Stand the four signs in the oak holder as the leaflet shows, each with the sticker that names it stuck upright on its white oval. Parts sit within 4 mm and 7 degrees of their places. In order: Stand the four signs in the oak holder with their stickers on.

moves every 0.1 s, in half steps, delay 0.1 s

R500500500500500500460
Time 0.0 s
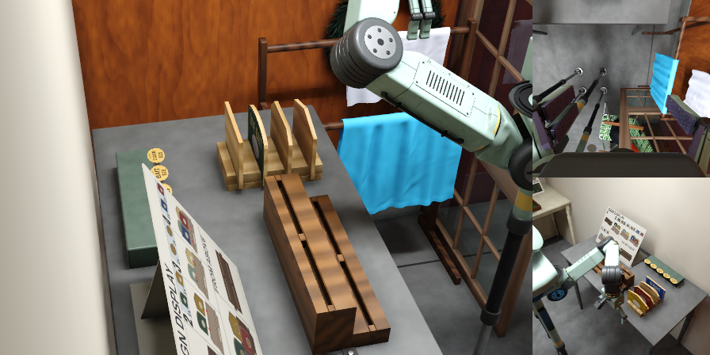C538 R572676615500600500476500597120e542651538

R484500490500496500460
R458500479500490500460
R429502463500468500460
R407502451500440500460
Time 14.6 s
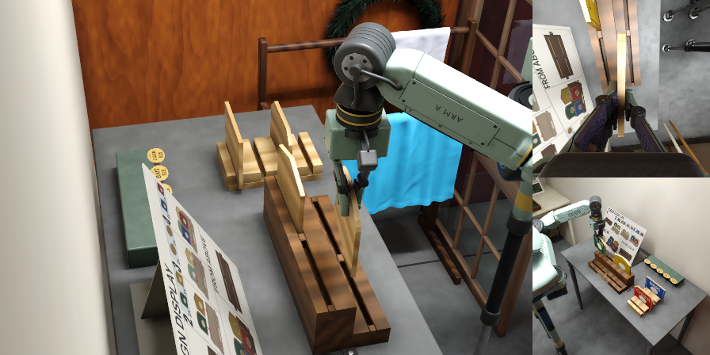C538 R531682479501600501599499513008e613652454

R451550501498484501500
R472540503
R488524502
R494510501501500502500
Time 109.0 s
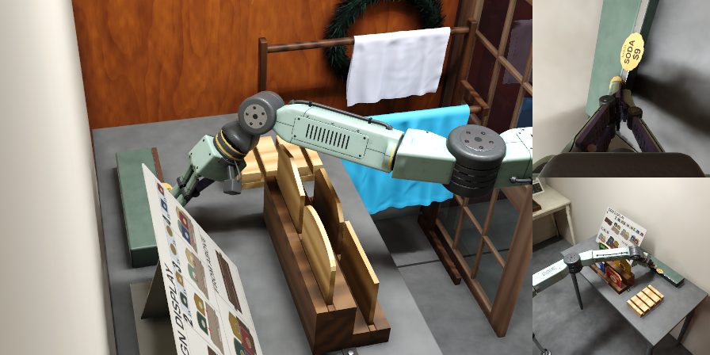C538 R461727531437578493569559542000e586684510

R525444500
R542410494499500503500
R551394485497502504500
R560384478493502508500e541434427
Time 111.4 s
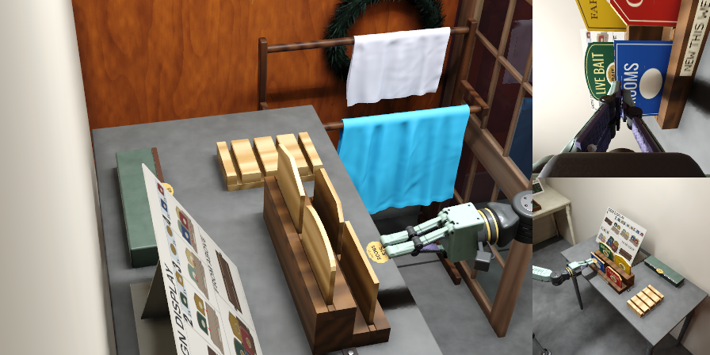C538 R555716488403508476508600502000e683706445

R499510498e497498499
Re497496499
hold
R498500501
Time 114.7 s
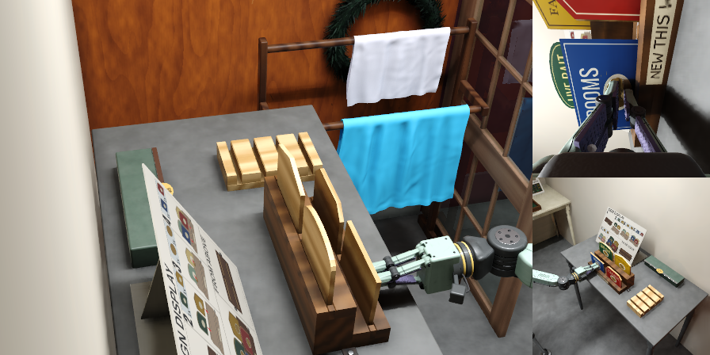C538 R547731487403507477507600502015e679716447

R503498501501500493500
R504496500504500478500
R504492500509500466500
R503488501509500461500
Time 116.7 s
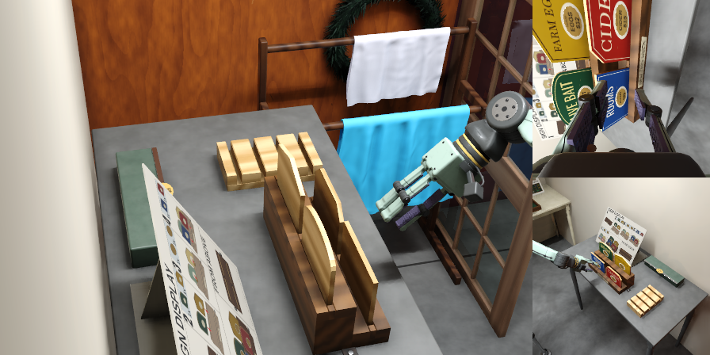C538 R558709505431570483568571516040e661658448

hold
hold
hold
hold
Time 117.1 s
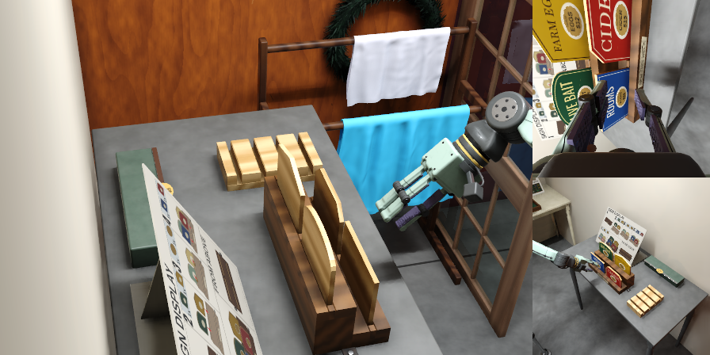C538 R558709505431570483568571516040e661658448

hold
hold
hold
hold
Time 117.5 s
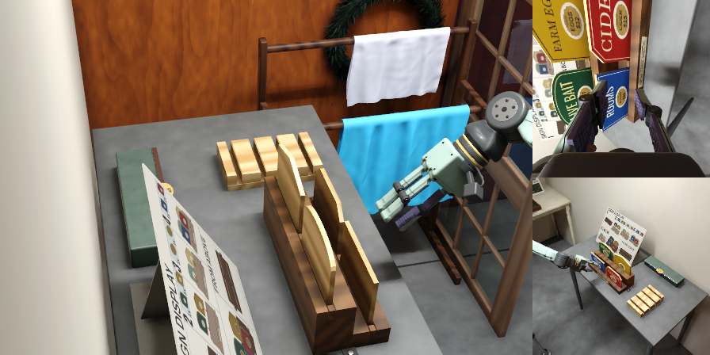C538 R558710505431570483568571516040e661658448

hold
hold
hold
hold
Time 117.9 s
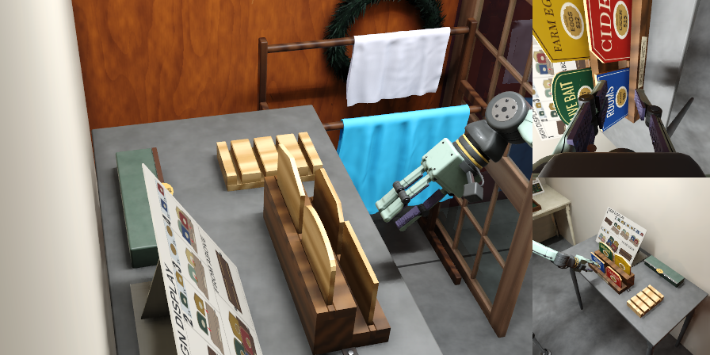C538 R558710505431570483568571516040e661658448

done
